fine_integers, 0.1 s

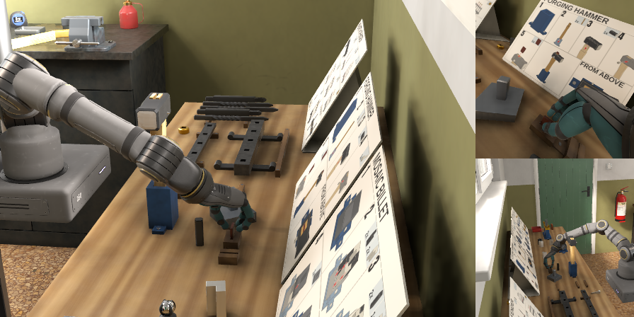R 545 -221 822, 0 38 -93, 99 13 5, 13, tips 13 27 105, 17 52 106, 4 53 105. Camera 727 -1342 1396, -14 92 -36, 99 14 -2
54499,-22100,82221,-18740,-21575,-4196,1280,1297,2669,10466,1749,5160,10576,370,5258,10517

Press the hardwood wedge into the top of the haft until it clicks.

54480,-22040,81994,-18744,-21573,-4196,328,1297,3169,10466,1749,4460,10576,370,4758,10517
